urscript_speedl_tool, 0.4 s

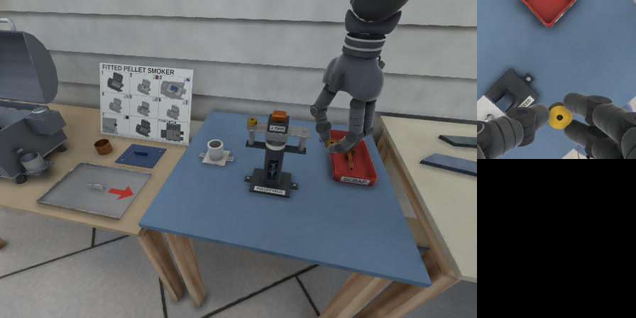R 207 290 404, 0 100 0, 49 0 -87, 14, tips 0 -18 176, 15 16 178, -15 19 178. Base. Camera 507, 0 65 76, 100 0 0

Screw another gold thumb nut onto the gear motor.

speedl(in_tool([-0.022, -0.156, -0.062, 0.00, 0.00, 0.00]), a=5)
rq_move(255)
set_thumb([0.000, 0.000, 0.000])
set_index([0.000, 0.000, 0.000])
set_middle([0.000, 0.000, 0.000])
set_base([0.000, 0.000, -0.002])
